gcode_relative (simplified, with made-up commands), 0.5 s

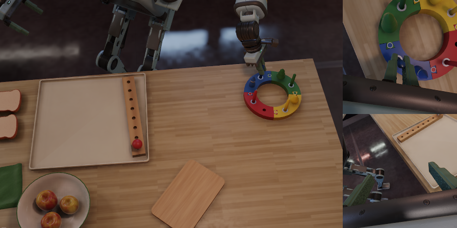R 440 -170 243, -11 82 -56, 99 15 2, 110. L 162 702 70, 2 43 -90, 100 -3 0, 11. Base. Camera 1291 867 1464, -48 -25 -84, -43 90 -2

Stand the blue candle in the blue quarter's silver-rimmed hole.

T2 G91 G1 X0.0 Y0.0 Z-7.9 A0.0 B0.0 C0.0 S6.5
